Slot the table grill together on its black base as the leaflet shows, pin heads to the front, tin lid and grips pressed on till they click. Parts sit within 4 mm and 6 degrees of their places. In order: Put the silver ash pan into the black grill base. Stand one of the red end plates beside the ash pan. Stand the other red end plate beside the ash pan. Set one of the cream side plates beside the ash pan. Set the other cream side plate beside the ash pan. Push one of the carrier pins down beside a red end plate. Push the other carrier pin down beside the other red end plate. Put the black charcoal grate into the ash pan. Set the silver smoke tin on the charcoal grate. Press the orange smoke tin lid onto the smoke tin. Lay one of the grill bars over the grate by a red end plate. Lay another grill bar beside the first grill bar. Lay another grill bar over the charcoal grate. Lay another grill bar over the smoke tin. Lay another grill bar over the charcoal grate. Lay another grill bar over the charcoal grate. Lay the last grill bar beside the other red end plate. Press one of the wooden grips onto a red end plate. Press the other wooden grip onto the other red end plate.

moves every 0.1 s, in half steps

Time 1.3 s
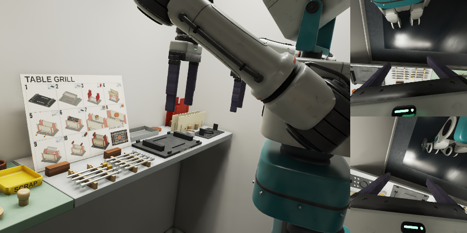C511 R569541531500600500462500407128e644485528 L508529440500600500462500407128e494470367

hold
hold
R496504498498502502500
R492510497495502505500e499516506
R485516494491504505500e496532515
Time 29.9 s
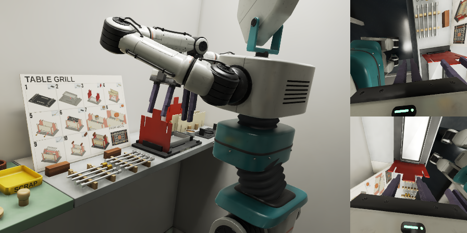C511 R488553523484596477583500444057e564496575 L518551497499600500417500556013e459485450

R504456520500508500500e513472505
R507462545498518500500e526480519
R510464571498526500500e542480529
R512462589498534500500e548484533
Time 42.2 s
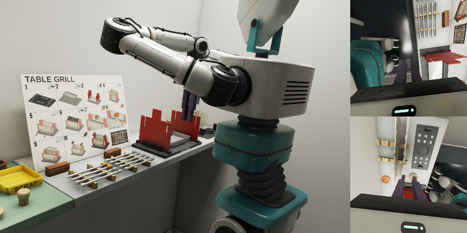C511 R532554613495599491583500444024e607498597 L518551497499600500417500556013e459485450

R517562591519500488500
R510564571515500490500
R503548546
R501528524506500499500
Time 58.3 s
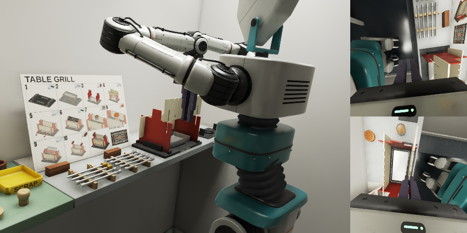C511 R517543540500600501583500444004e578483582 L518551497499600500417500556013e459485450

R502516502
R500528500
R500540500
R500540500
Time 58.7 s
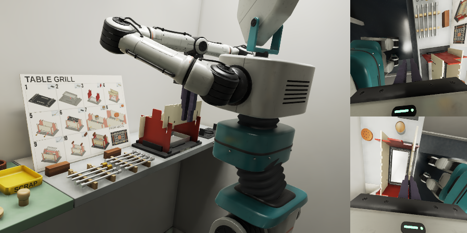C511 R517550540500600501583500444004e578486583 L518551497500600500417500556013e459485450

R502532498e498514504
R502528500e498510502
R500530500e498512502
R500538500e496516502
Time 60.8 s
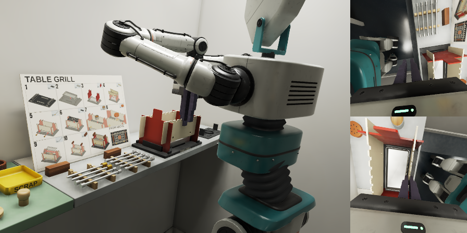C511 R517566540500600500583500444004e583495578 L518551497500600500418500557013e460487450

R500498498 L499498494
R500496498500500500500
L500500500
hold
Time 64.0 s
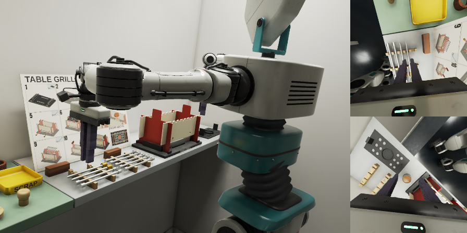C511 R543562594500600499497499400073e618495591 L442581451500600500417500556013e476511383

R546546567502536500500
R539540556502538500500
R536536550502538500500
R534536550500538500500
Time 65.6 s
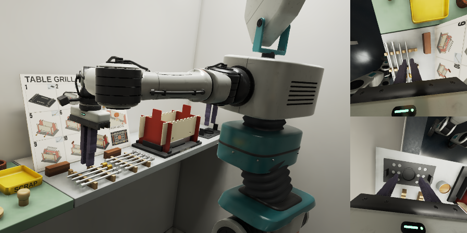C511 R558581622500600500447500415073e627504592 L443585451500600500417500556013e475511384

L500532500
L500520500
L500510500
hold
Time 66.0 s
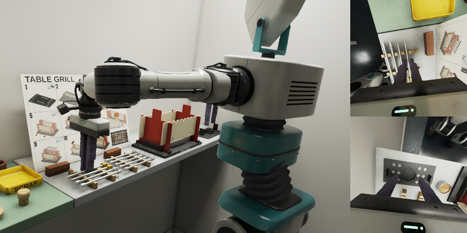C511 R558581622500600500447500415073e627504592 L442590451500600500417500556013e475511385

hold
L500500500500498500487
hold
hold
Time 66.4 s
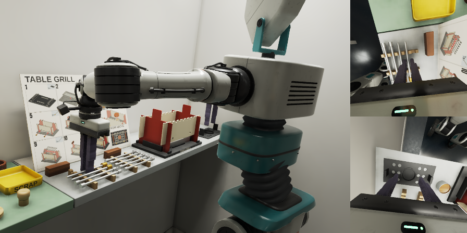C511 R558581622500600500447500415073e627504592 L443590451500600500417500555007e475511385

hold
hold
L498500500500500500500
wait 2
L498486500
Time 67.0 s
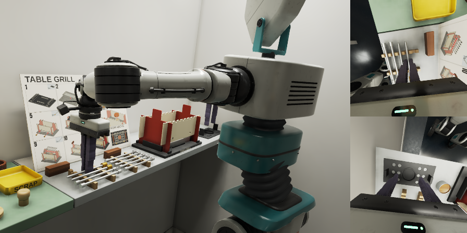C511 R558581622500600500447500415073e627504592 L443590451500600500417500556007e475511385

L500472504500502500500
L510464517500508500500
L522458532500516500500
L534446550500524500500
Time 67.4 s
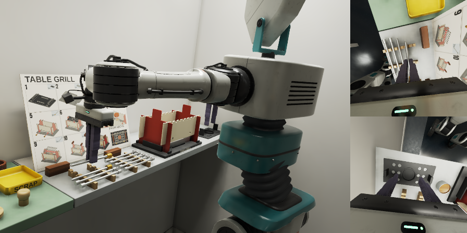C511 R558581622500600500447500415073e627504592 L446582456500600500422500562007e474511386

L544438565500532500500
L549434573500536500500
L551436575500536498500
L551438575500536498500
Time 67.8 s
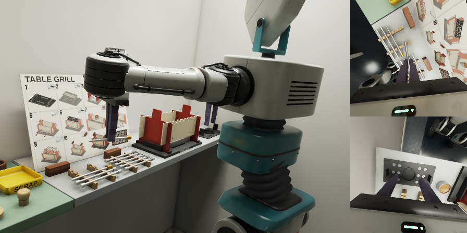C511 R558581622500600500447500415073e627504592 L456567472500600500441500581007e466508396

L549440575500536498500e464472573
L551442577500534500500e467466580
L551446579500534500500e471466584
L554452582502534498500
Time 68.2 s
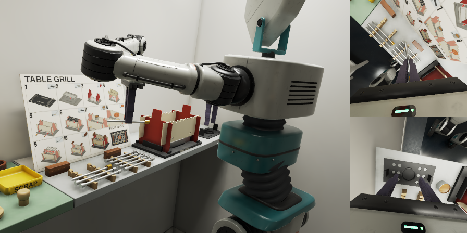C511 R558581622500600500447500415073e627504592 L467555489500600499465500594007e459502414

L554456584502534498500
L556462586500534500500
L559468588502532500500
L559476590502530500500e506472600
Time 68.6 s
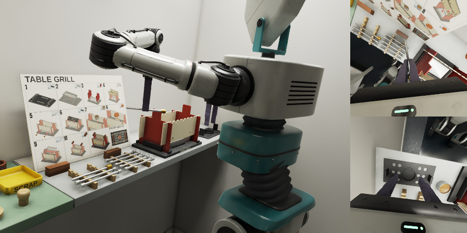C511 R558581622500600500447500415073e627504592 L480547508500600499489501599007e456496436

L559482590502530500500e514472601
L561492590502532500500e520482600
L561500592502532500500e526490600
L559510592502532500500e531496595
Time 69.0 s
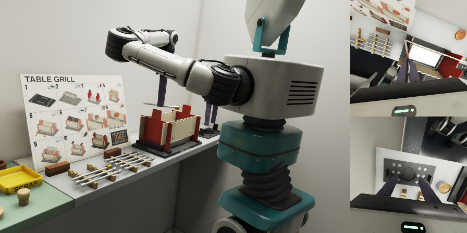C511 R558580622500600500447500415073e627504592 L493546528500600499513501599007e461491459

L559516590502534500500e537502592
L559522588502536500500e543508590
L557528588502536500500e548512587
L554532586502536500500e552516581
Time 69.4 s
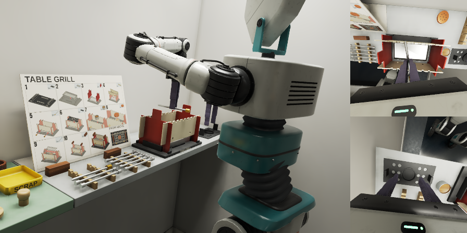C511 R558581622500600500447500415073e627504592 L506551547500600499539501592007e470492479

L550532581502534500500e553518572
L535524560502526500500e542514551
L521516538502516500500
L508508517502508500500
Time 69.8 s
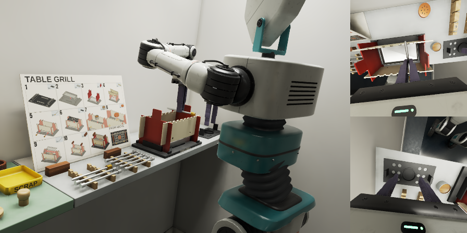C511 R558581622500600500447500415073e627504592 L513556559500600499555501584007e480495492

L503504508502504500500
L500500502
hold
hold
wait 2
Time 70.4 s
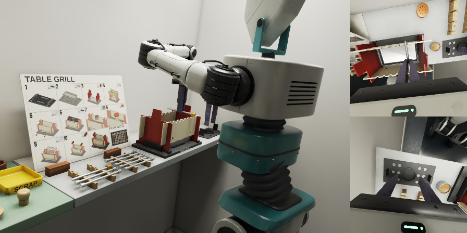C511 R558581622500600500447500415073e627504592 L513556559500600500556500583007e481496492

L500506498
L500514498500498500500
L502518498
L502516500
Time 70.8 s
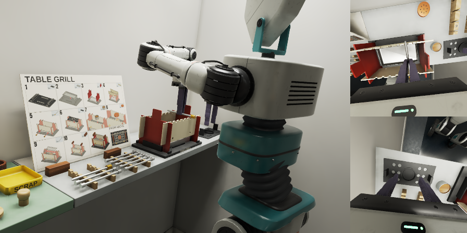C511 R558581622500600500447500415073e627504592 L513559559500600500555500584007e480497492

L500514500
L500512500
hold
L500502500
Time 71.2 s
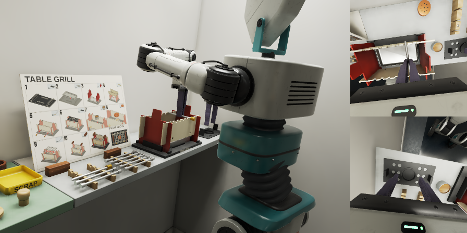C511 R558581622500600500447500415073e627504592 L513561559500600500555500584007e480498492

hold
hold
L500500500500500500510
L500500500500500500507
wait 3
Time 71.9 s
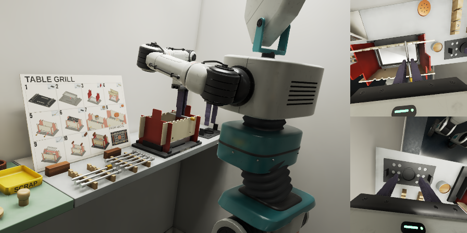C511 R558581622500600500447500415073e627504592 L513561559500600500555500584014e480498492

hold
L500492500
L500478500
L507470493
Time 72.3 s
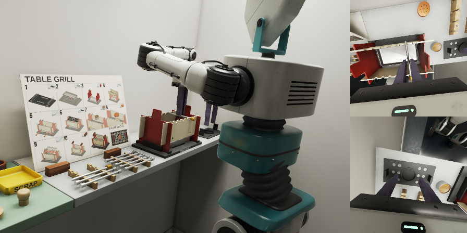C511 R558581622500600500447500415073e627504592 L514558559500600500555500584014e480497492

L518472482
L537476468e495480489
L557478457e499478492
Re500492500 L560484461500500500514e504482498
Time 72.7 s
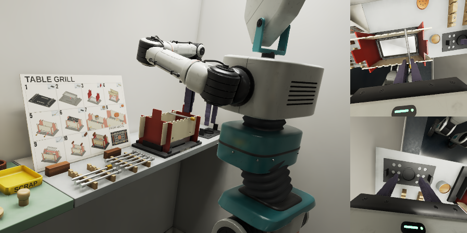C511 R558581622500600500447500415073e627504592 L523553551500600500555500584014e479493490

R500500500 L547492474e506490503
L531498488e507496505
L516500496e505502505
hold
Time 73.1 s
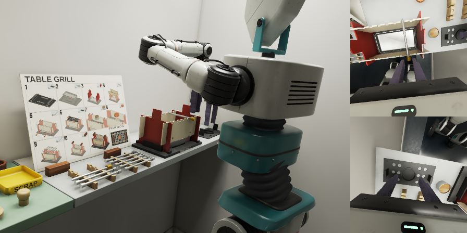C511 R558581622500600500447500415073e626503592 L529552549500600500555500584028e481492491

hold
hold
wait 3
L500510500
L502520498
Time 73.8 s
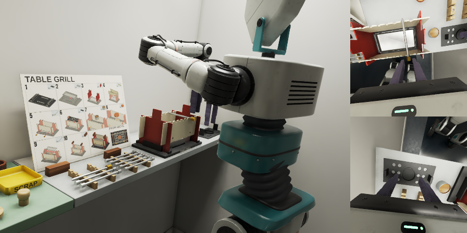C511 R558581622500600500447500415073e626503592 L529553549500600500555500584028e481493491

L502532498
L500538500
L500532502
L500520500
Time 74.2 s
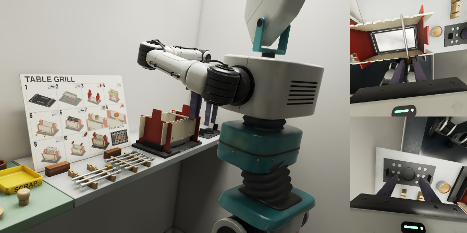C511 R558581622500600500447500415073e626503592 L529560549500600500555500584028e480496492

L500510500
hold
hold
L502500500500500500472
hold
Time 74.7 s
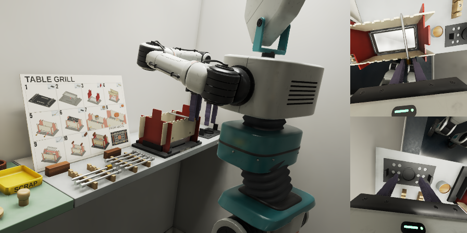C511 R558581622500600500447500415073e626503592 L529561549500600500555500584028e480497492

hold
hold
hold
hold
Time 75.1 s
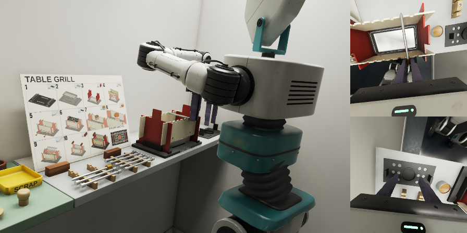C511 R558581622500600500447500415073e626503592 L529561549500600500555500584015e480497492

hold
hold
L500484500
L502472500
L509470493
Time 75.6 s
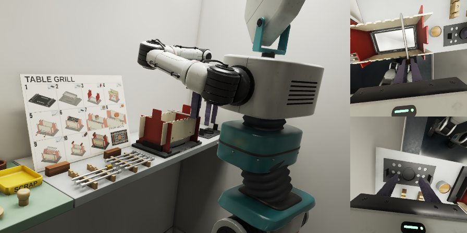C511 R558581622500600500447500415073e626503592 L529558549500600500555500584015e480496492

L524476483
L548478466e513478505
L571480452e517472506
L584484444
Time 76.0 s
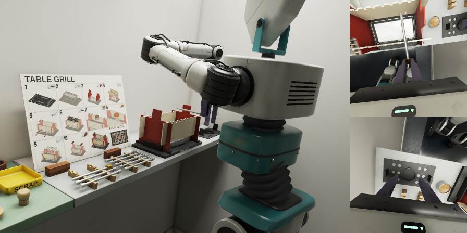C511 R558581622500600500447500415073e626504592 L541553540500600501555500584015e482491492

L586492444
L579512451
L568532462
L553554474
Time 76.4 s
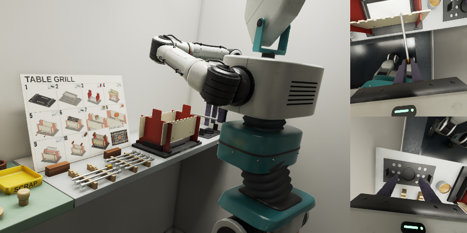C511 R558581622500600500447500415073e626503592 L558557531499600500555500584015e489490498

L535570488e518526520
L514582502e510534515
L501586512e503542512
L495568513
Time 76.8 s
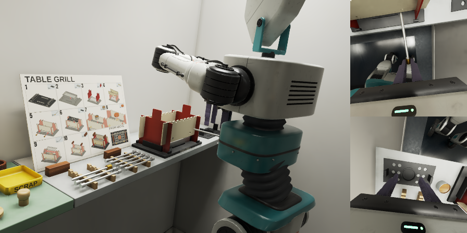C511 R558581622500600500447500415073e626503592 L560575531500600500555500584015e492498501

L495540511
L497518506
L498508502
hold
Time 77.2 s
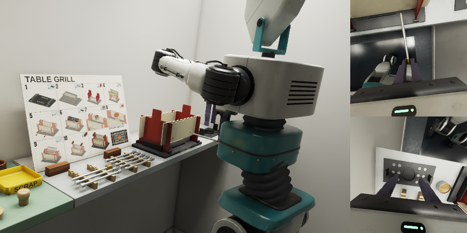C511 R558581622500600500447500415073e626503592 L560579532500600500555500584015e492501502

hold
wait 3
L495498505
L489498507
L485500510
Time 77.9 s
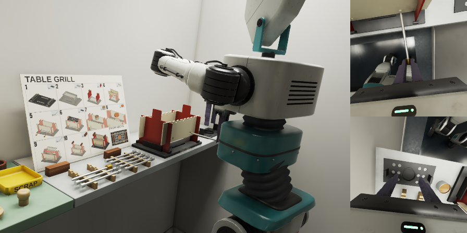C511 R558581622500600500447500415073e626503592 L558579533500600500555500584015e491501502

L483500510
L483500510
L483500512
L474500519
